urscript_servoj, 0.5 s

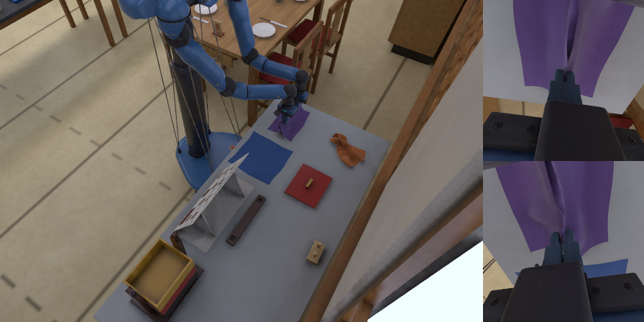R joints -37 27 61 0 -88 -53, 489 97 70, 0 0 -100, 100 1 0, 7. L joints 2 8 88 0 -96 -92, 488 231 68, 0 0 -100, -100 -1 0, 2. Torso joints 784. Base. Camera 1022 -1120 1531, -33 48 -82, 83 56 0
servoj([-0.6526, 0.4702, 1.0649, 0.0005, -1.5309, -0.9288]) # right
rq_move(236) # right
servoj([0.0366, 0.1426, 1.5358, 0.0003, -1.6781, -1.5985]) # left
rq_move(249) # left
set_torso([0.784])
set_base([0.000, 0.000, 0.0000])

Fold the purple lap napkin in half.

servoj([-0.6475, 0.4719, 1.1940, 0.0005, -1.6643, -0.9339]) # right
rq_move(234) # right
servoj([0.0364, 0.1641, 1.6397, 0.0003, -1.8051, -1.5983]) # left
rq_move(253) # left
set_base([0.000, 0.000, -0.0001])
